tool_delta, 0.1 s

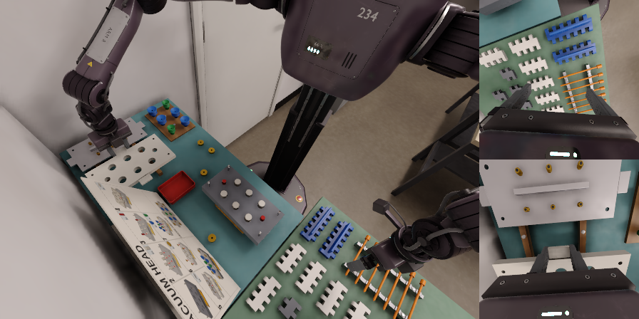R -361 666 452, -1 100 1, 70 0 72, 40. L 384 558 99, 0 100 0, 92 0 39, 110. Base. Camera 740, 8 83 55, 100 -9 0

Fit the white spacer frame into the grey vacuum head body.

R496531469500499500460 L500501500 B500500500
